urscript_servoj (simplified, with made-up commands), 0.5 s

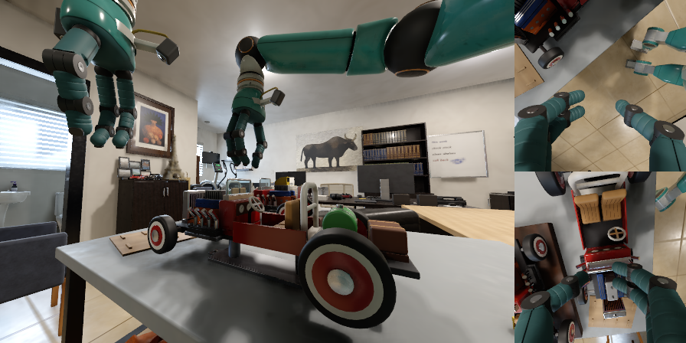R joints 135 48 -76 79 109 -100 -73, 542 -53 204, -1 2 -100, -72 69 2, 30, tips 0 -24 146, 12 23 147, -12 23 147. L joints 132 70 -65 117 -61 102 -90, 402 140 217, 0 0 -100, -99 -16 0, 39, tips 0 29 145, 12 -28 147, -12 -28 146. Torso joints 354. Base. Camera 178 -14 154, 99 -16 7, -16 -99 0
right: servoj([2.3492, 0.8382, -1.3236, 1.3867, 1.9037, -1.7473, -1.2669])
right: rq_move(193)
right: set_thumb([0.000, -0.024, 0.146])
right: set_index([0.012, 0.023, 0.147])
right: set_middle([-0.012, 0.023, 0.147])
left: servoj([2.2984, 1.2304, -1.1332, 2.0403, -1.0723, 1.7872, -1.5725])
left: rq_move(175)
left: set_thumb([0.000, 0.029, 0.145])
left: set_index([0.012, -0.028, 0.147])
left: set_middle([-0.012, -0.028, 0.146])
set_torso([0.354])
set_base([0.000, 0.000, 0.0000])

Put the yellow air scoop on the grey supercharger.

right: servoj([2.2946, 1.2589, -1.2667, 1.8091, 1.9793, -1.7709, -1.1402])
left: servoj([2.3810, 0.7708, -1.1766, 1.7603, -1.1536, 1.7559, -1.6639])
left: rq_move(174)
left: set_thumb([0.000, 0.029, 0.146])
left: set_index([0.012, -0.028, 0.146])
